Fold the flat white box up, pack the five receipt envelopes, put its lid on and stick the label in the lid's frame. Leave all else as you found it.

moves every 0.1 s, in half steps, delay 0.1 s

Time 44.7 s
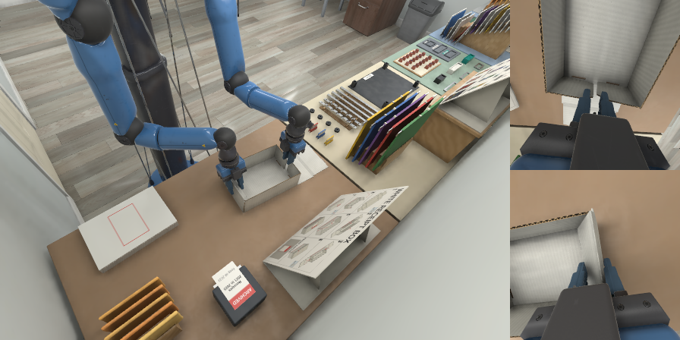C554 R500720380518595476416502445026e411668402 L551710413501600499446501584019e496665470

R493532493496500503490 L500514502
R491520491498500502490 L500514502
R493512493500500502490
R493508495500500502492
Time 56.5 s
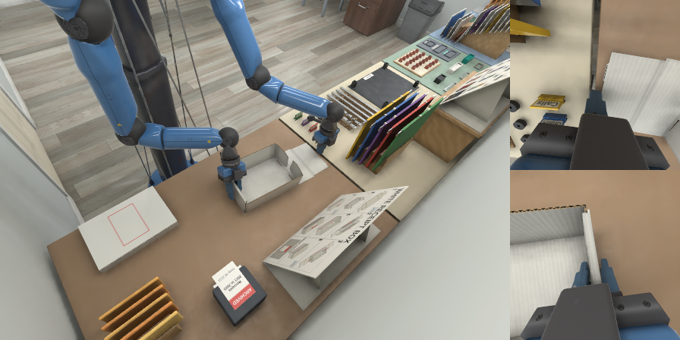C554 R501723375514586451418482446024e413668401 L590725439504600502416504445000e517658471

R495536491
R495540491
R495542491
R494544489
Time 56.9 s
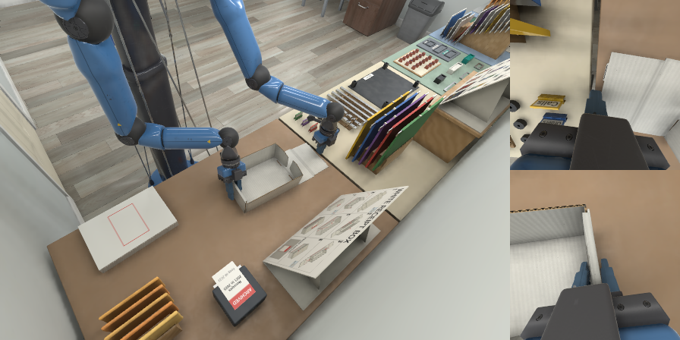C554 R501723375514586451418483446024e413668401 L590725439504600502416504445000e517658471

hold
hold
hold
hold
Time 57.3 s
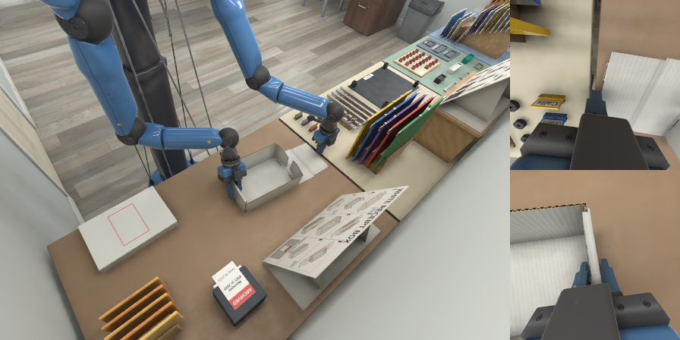C554 R500723375514587452418483446024e413668401 L590725439504600502416504445000e517658471

R496538488 L489476481496514503500
R496536488 L470446464491528505500
R496532488 L452430447487538506500
R496530488 L436426435485546506500
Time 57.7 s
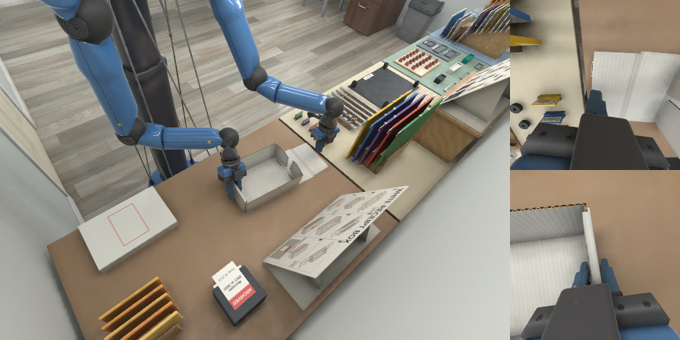C554 R500723375514587452418483446024e413668401 L584715433501600495408499461000e512660471

L424430424483550507500
L417440417481550507500
L412452414481550507500
L408462413483550507500
